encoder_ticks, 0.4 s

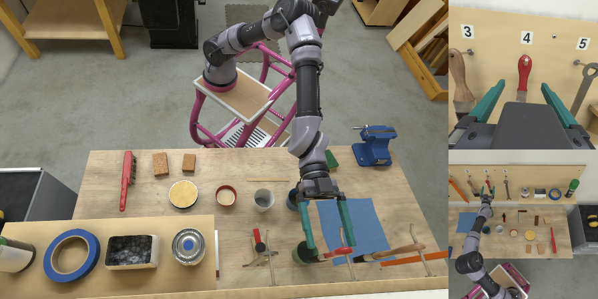R joints -87 43 -41 82 27 -25 14, 697 654 470, 71 70 -5, 70 -71 0, 80. Camera 940 525 1010, -41 -31 -86, -67 74 5
1056,2539,1579,2977,2358,1768,2206,80

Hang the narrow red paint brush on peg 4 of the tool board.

957,2423,1539,3133,2351,1819,2145,80
